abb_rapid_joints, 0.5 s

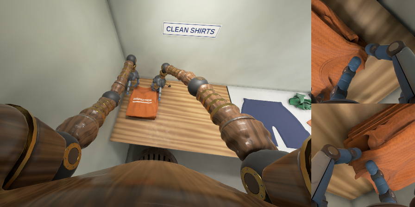R joints -1 64 -91 30 98 -66 -81, 780 63 880, -15 30 -94, -24 91 33, 19, tips 0 -18 178, 146 0 158, 0 21 179, -146 0 158. L joints 15 45 -29 51 14 -102 -92, 788 303 923, -16 11 -98, 16 98 9, 20, tips 0 20 179, 146 0 157, 0 -20 179, -146 0 158. Torso joints 544. Base. Head 5 60. Camera 106 7 1771, 49 4 -87, 9 -100 0
T_ROB_R: MoveAbsJ [-0.7,63.7,-91.3,29.8,98.4,-65.8,-80.9], vmax, fine, tool0;
T_ROB_R: g_MoveTo 19.1;
T_ROB_R: Set_thumb [0.0,-18.0,178.4];
T_ROB_R: Set_index [145.9,0.0,157.7];
T_ROB_R: Set_middle [-0.2,20.7,179.0];
T_ROB_R: Set_ring [-145.9,0.0,157.6];
T_ROB_L: MoveAbsJ [14.9,44.6,-28.7,51.5,14.3,-101.7,-92.1], vmax, fine, tool0;
T_ROB_L: g_MoveTo 19.7;
T_ROB_L: Set_thumb [0.0,19.7,179.0];
T_ROB_L: Set_index [145.8,-0.3,157.4];
T_ROB_L: Set_middle [0.0,-19.6,178.6];
T_ROB_L: Set_ring [-145.8,0.0,157.6];
Set_torso [543.6];
Set_base [0.0,0.0,0.0];
Set_head [4.9,60.0];

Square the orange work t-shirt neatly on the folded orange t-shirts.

T_ROB_R: MoveAbsJ [-1.4,63.5,-90.9,28.5,98.5,-65.6,-81.6], vmax, fine, tool0;
T_ROB_R: g_MoveTo 0.4;
T_ROB_R: Set_thumb [0.0,-8.2,178.7];
T_ROB_R: Set_index [145.8,0.0,157.7];
T_ROB_R: Set_middle [-0.2,10.4,178.4];
T_ROB_R: Set_ring [-145.9,0.0,157.5];
T_ROB_L: MoveAbsJ [14.8,44.6,-28.7,51.4,14.3,-101.7,-92.1], vmax, fine, tool0;
T_ROB_L: Set_thumb [0.0,19.6,179.0];
T_ROB_L: Set_index [145.9,-0.3,157.3];
T_ROB_L: Set_middle [0.0,-19.7,178.6];
T_ROB_L: Set_ring [-146.3,0.0,157.6];
Set_base [-0.3,0.0,0.0];
